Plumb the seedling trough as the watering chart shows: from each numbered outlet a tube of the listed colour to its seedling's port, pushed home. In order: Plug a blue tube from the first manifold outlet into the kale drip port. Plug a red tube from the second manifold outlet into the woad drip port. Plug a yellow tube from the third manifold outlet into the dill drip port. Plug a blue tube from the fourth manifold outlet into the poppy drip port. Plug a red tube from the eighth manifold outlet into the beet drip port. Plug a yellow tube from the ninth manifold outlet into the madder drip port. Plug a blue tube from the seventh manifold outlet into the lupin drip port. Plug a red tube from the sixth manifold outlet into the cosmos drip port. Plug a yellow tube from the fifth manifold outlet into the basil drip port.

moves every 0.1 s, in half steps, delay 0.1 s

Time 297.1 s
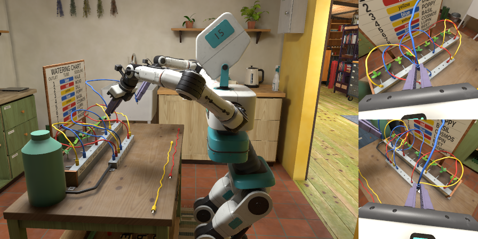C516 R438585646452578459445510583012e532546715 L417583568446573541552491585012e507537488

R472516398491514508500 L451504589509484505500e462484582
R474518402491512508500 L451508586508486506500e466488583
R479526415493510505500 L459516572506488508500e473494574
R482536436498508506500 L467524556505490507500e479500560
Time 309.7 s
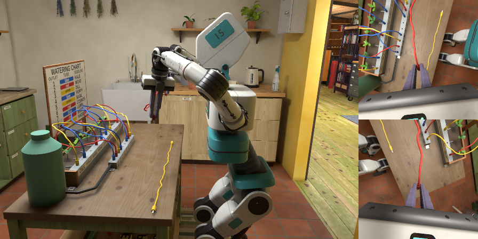C516 R477581685477597496417482553012e548552723 L470581544484597519594509533012e525536474

R409502491470520509500 L432502545532480505500e484512500
R408504490470520512500 L432504545532480505500e484512500
R408504490470522512500 L432504545532480505500e482516500
R405504490470522509500 L431502547532482505500e480516502
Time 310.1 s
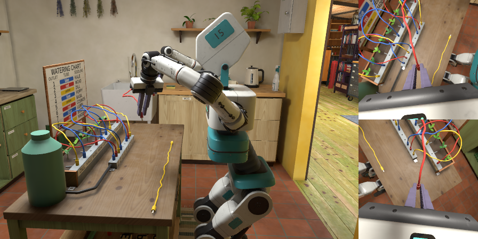C516 R458581683469592478427492568012e542552721 L456581554477589538588502547012e521539475

R405504490470520509500 L431502547532482505500e480518502
R408504487471520510500 L434504549532480505500e478516505
R411504474474520510500 L444508560529482506500e476508511
R413506458480518509500 L455512574523484506500
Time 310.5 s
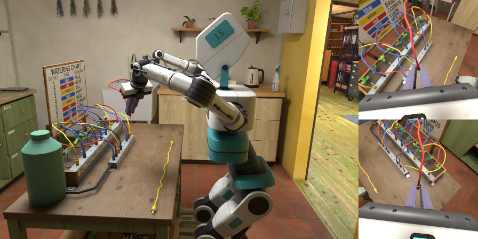C516 R437582680459584464438504579012e535551719 L441581565468578554580492559012e516542476

R417508443482518509500 L465516590518484507500
R418508433485516509500e459490472 L472520601515484507500e467476550
R420508427487516510500e455486466 L477520605515484507500e469466563
R423510427488516508500e454490465 L478520600515486507500e473462571
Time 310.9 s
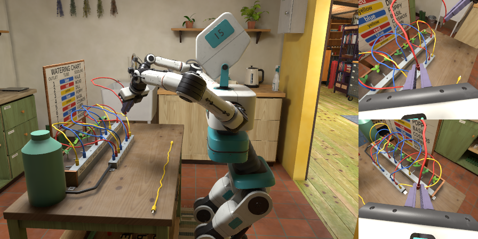C516 R419583667450576459448511585012e525550713 L433585585458569559573487567012e509539484

R432518437491514508500 L481528587511488506500e476462574
R447528451494512508500 L483538571506490508500e482466573
R467542468498506509500 L492550545501494508500e484482554
R483552483504502508500 L498562522497498507500e482502532
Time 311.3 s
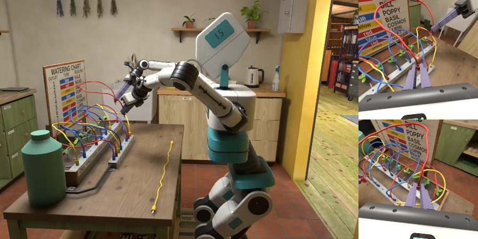C516 R405588655442571460456514589012e516549706 L429592602449562560568486572012e503532500

R492560494506500505500 L499570507495500506500e475520515
R497564497506500505500 L497572503495500506500e469538503
R500564500508500506500 L499572502494500508500e466546501
R500562500508500506500 L497570500494500508500e469546500
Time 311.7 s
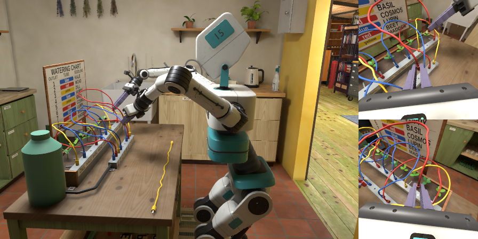C516 R404601654438570463456508589012e515552707 L428607604446562557568492573012e498536504

R499558502506500505500 L497566500492500506500e469548500
R497556500506500505500e495518503 L497562500493500505500e472550500
R498542499505500504500e495520503 L497546500496500505500e480540499
R500526500503500503500e497516503 L500530500e488526498
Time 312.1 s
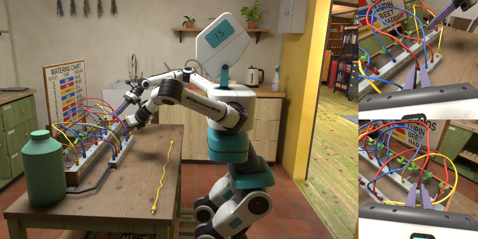C516 R403613654436569467456501590012e514555708 L428621604443562554568498573012e491546504

Re499508502 L500512500499500502500
R500504500 L500504500
hold
hold
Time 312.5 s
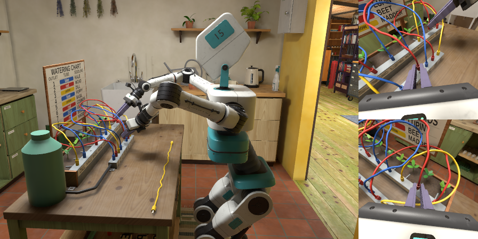C516 R403616654435569468455500590012e514557708 L428624604443562553568500573012e490550504

hold
R500508500 L501510498500502500500
R503518500503498500500 L503520500
R501520498 L501522498
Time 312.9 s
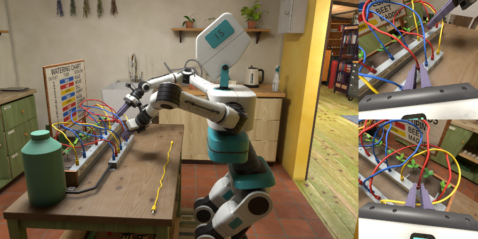C516 R403617654435569468455500589012e514557708 L428625604443562554569500573012e490550504

R500514500 L501518498
R500512500 L500514500
R500512500 L500512500
R500510503 L500510500
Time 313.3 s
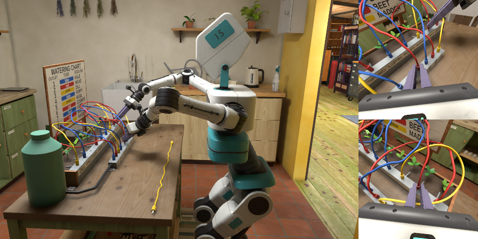C516 R403620654435569468455499589012e513558708 L428629604443562554569500573012e488554503

L500508500498500499500
hold
hold
R502522501 L503522497
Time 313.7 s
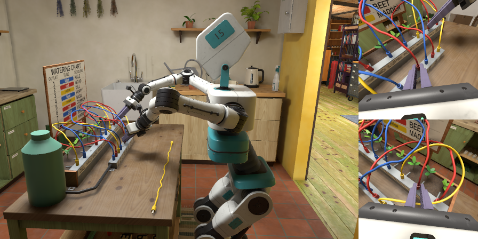C516 R403620654435569467454499589012e513559708 L428629604443562554569500573012e488555503

R503534503 L504534495
R505540504 L504538495
R506542505 L504544495
R502548501e493518499 L501548498
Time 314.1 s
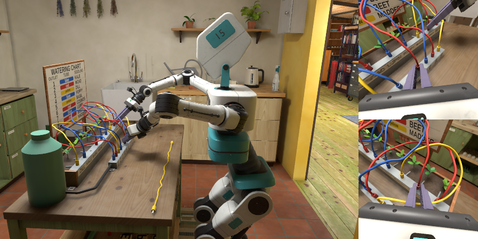C516 R404622654433567467455499589012e513560709 L428630604441559555569501573012e487559501

R497548500e485524496 L497548500
R500528500e493512497 L501528498
R503514503e495500496 L503514497
R503504503e500494497 L503504497
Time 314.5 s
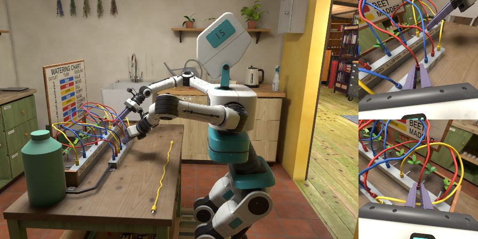C516 R403623654434567467455499589012e513562710 L428631604442560555569500573012e487560502

R503496503 L503496497
L503498497
R502500501 L503500497
hold
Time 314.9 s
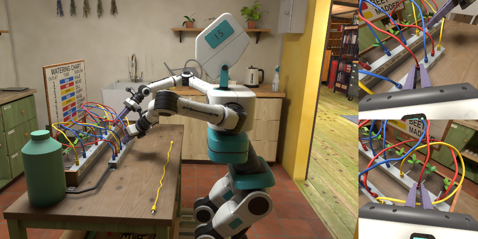C516 R403623654436569468455499589012e513562709 L428631604443562554569500573012e488557503

L503502497
hold
hold
R502500501500500500512 L503502497498500499512
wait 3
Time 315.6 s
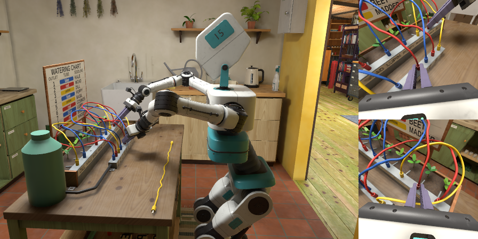C516 R403623654435569467454499589020e513562709 L428631604443562554569500572012e487557503

hold
hold
R504494501 L503494497
R513482506501500498500 L508486491497502500500e510470500
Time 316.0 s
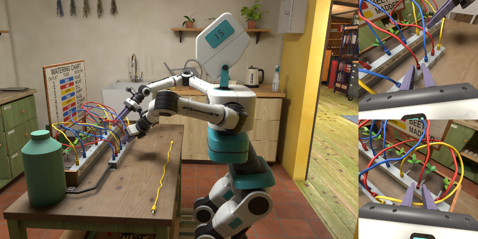C516 R404623654436569468455499589024e513562709 L428632603443563554569500573024e488557503

R521458509505498497500 L515474484494502498500e519450502
R524432512511494493500 L521466481491504495500e524444499
R524416512515490491500 L522466479488504496500e525448497
R522406510517486488500 L517468483487504494500e523460498
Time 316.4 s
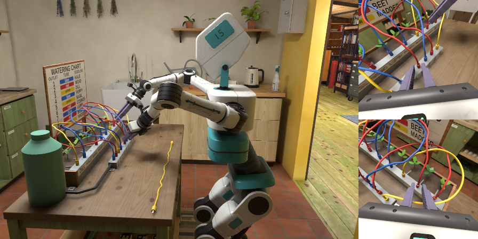C516 R407614656438572469453497588024e516558711 L431626600445565552570502571024e491548502

R523408506520486485500 L516474480485506493500e521468496
R530418501521486484500 L519472474484508495500e521474486
R543442494521486486500 L527470457481508492500e522488469
R560472487521486486500 L538470438475510490500e531490458
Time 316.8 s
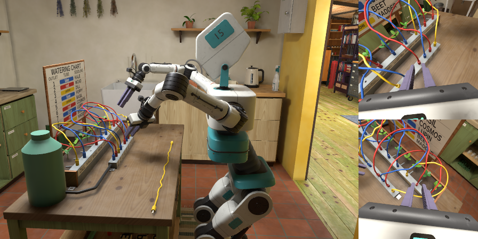C516 R413594657449582474443490582024e516548706 L435620596450573547573507568024e496541500

R575498481521486486500 L546468421469514488500e538484456
R583510477521486486500 L551466412467516486500e541484456
R587514475521486484500 L553466409467514486500e543484460
R587516475521486484500 L553466406467514486500e541486466
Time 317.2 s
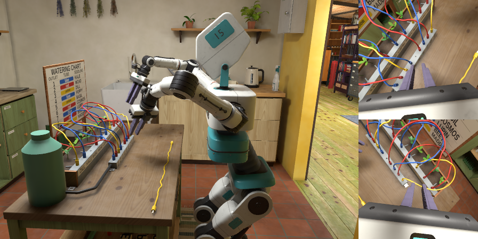C516 R429592654459590483434483573024e519542705 L445612580460585535580514558024e504538491

R585518474521484484500 L551466405466514485500e538488472
R585518474521484484500 L550466404466514485500e535488477
R580522475521486484500 L545476400466512488500e532492477
R571526476521486486500 L539492398468512489500e530498476
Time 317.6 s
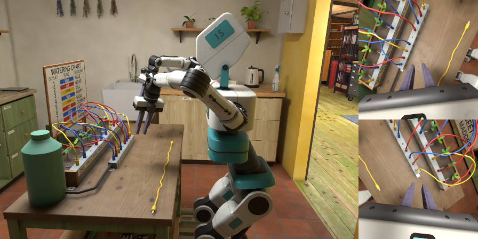C516 R448595648471596494424481562024e521538704 L456605559472595517588518545024e513536484

R563532474520486485500 L532510394469512488500e526508475
R556536473521484484500 L527522393469512488500e521514474
R550540474521484484500 L526532389470510489500
R547542474523486485500 L524534388470510489500e513540462
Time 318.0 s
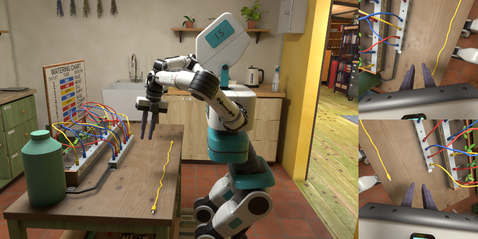C516 R462602642481598507416480550024e519534698 L464606537481598498593518532024e519537477

R548540472523486485500 L523532390470510489500
R548540472521484484500 L524534391470510489500
R547540474520484485500 L524532391470512489500
R549540475520486485500e470492439 L524532391470512489500
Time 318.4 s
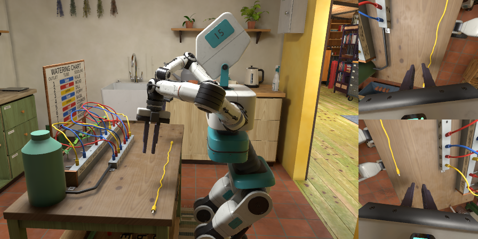C516 R472611637490597522408483536024e512531688 L470613514488597479597516520024e524546469

R546538475521486486500 L522532391471510492500
R544540474523484485500 L521532396471510492500
R540542476521484484500 L518536401470512489500
R532544480520486485500 L514540410469512488500
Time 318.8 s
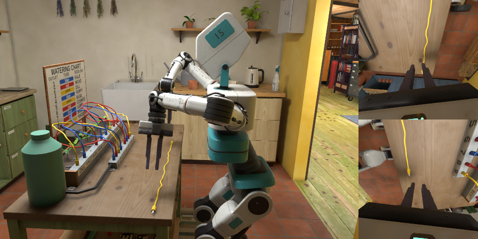C516 R483619631497592538403488523024e505531673 L475620491493592461599511508024e530555462

R524544483521486486500 L509542422469512490500e503546487
R518544484521484486500 L506542433471512492500e502542488
R514538486517486488500 L506538445475510493500e501528493
R509526492512492492500 L503526464484506495500e498522496
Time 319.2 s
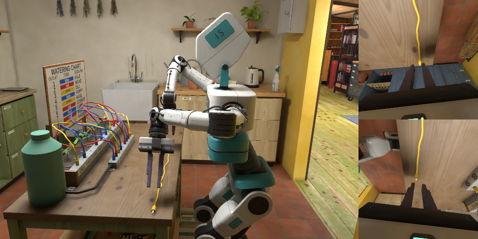C516 R489629627502585553401496510024e497536657 L477629473496582443600503497024e532564459

R504516495507496495500 L504514480490504497500
hold
hold
hold
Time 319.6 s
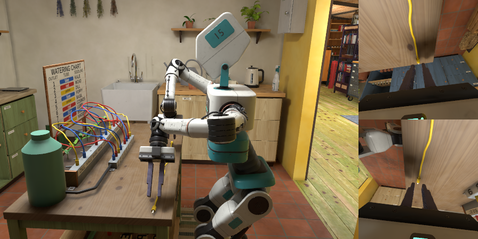C516 R490633626503581558400500506024e494539650 L478633468496576436600500494024e532567458

R500512500 L499514494500502500500
R502526501498500499500 L500526487500504500500e511526493
R503536503 L501536483500506500500e520538488
R503538503 L502538481502506501500e523532491
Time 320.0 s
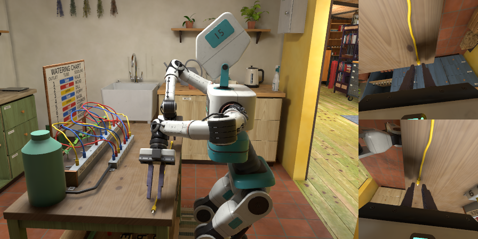C516 R490636626503582558400500506024e494541650 L478636467495576436600500492024e533569457

R502530501 L501530486502504501500e519518492
R500518503 L501520493e508512496
R500510503
hold
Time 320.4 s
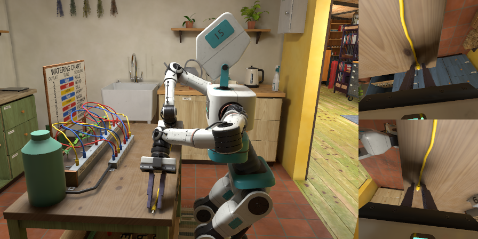C516 R490642626504582558400500506024e492544649 L478642464493577436599500489024e536574456

hold
R500504500498500499476 L500502500500500500476
hold
hold
hold
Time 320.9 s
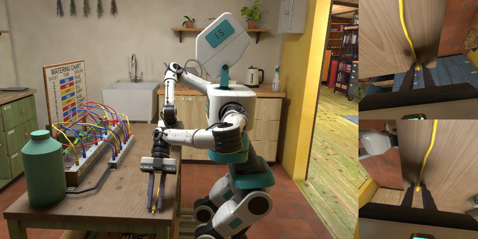C516 R490642626503582557400500506017e492544650 L478642464493577436599501489024e536574456

hold
hold
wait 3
L498500499
L498498499
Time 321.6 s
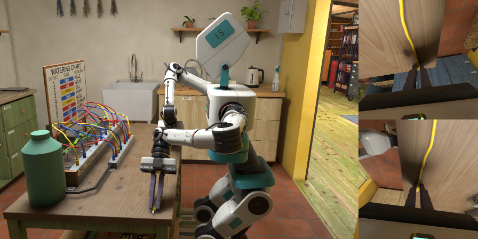C516 R490642626503582557400500506012e492544650 L479642464493577436599500489012e536574456

L500494500500500500512
hold
L500498500
hold
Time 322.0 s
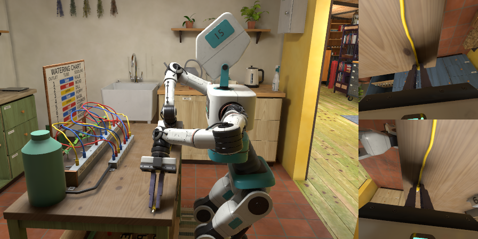C516 R490642626503582557400500506012e492544650 L479641464493577436599500489014e537574456

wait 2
L500498500
L500486500
L500470500
L500464500
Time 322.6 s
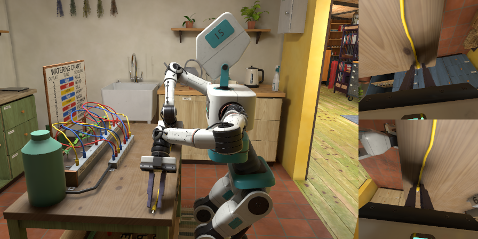C516 R490642626503582557400500506012e492544650 L478640463493577436599500489024e537574456

L500468500
L500480500
hold
hold
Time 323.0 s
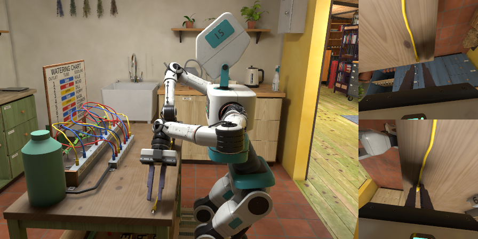C516 R490642626503582557400500506012e492544650 L479634463493577436599500489024e538574455

hold
L501508511498496499500
L500518518498494499500
L500532510500494500500
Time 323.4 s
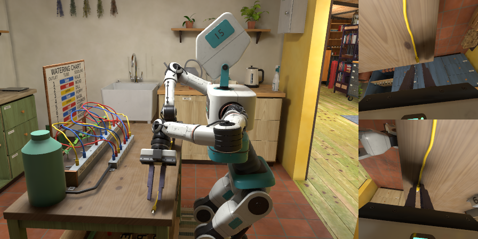C516 R490642626503582557400500506012e492544650 L479635465494576436600500491024e536573456

L498540496
R502502501500500500500 L499534492
L499520494
L500508497
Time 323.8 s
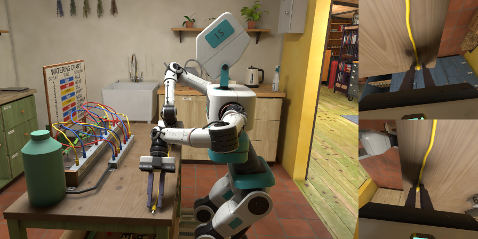C516 R490642626503582557400500506012e492544650 L479642465496576436600500493024e534574457

hold
hold
L500504500500500500476
hold
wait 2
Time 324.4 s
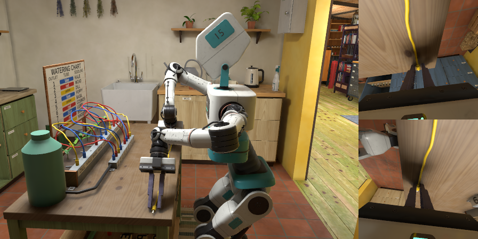C516 R490642627503582557400500506012e492544650 L479642465496576435600500493013e534574457

hold
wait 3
R500492500 L498492499
R500478500 L498480499
R500458500496500502500e517470517 L499458502504500501500
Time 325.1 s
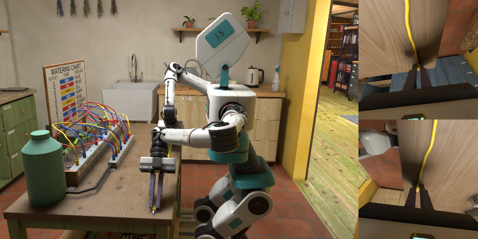C516 R490642627503582557400500506012e492544650 L479642464496576435600500493012e534574457

R497442500493502502500e524458527 L496442505507498501500
R492432501487506507500 L494434511514494501500
R487430500480510509500 L489432514522492505500
R484430497473512511500 L488430518528490507500
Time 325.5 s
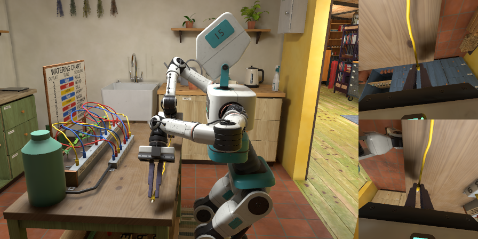C516 R489630626502585552400498507012e497536657 L478630466496580441600501495012e537572456

R481430498470512514500 L486428520532488508500
R480430499469512516500e551474583 L485428521533488507500
R481428498467512515500e552480579 L485428521533490507500
R481428498467512515500e550490574 L482428522534490509500
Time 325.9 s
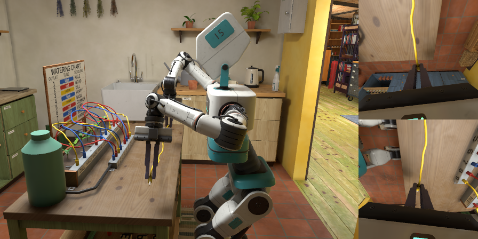C516 R485614626496595531402490518012e506529675 L475614470495592461600507504012e539570456

R480426496467514515500e548496568 L482428522535488508500
R480426496469514513500e548502562 L484428523533488507500
R478426498469512516500e544506557 L483426525532488508500e494470508
R478426498469512516500e541510554 L481426523532488508500e497466507
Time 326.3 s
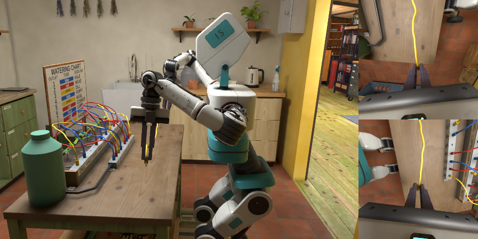C516 R481598625487599508406485531012e517528690 L471598475492599486598510515012e537566457

R478430498467514515500e538512549 L478430524535488508500e492470509
R470444496469514513500e531518541 L468446530533488507500
R460460496470516512500e521522535 L455460536532486505500
R448480497470520512500e509526530 L441480544532484505500
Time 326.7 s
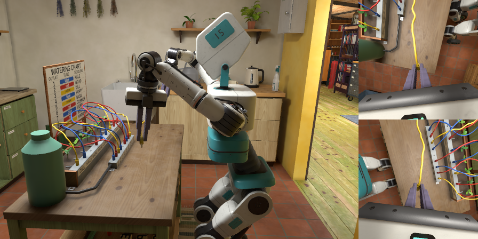C516 R476583625476596486411484544012e526531701 L466583481487599510596510526012e535559459

R438494496470520509500e503528528 L429496553532482505500
R436502497470520509500e501530524 L422504555532480505500
R436504497470522509500e501530524 L419506555532480505500
R436504497470522509500e501530521 L420504554532480505500
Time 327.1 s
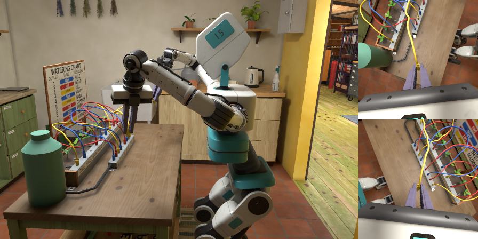C516 R463581624466589469420490559012e527537706 L451581492481593531591504541012e528556462

R436502497470522509500e500528518 L420504554531480507500
R436504497470522509500e499526517 L422504555531480507500
R438504494471520510500 L422502558529480506500
R444506483475520508500 L427502564526482506500
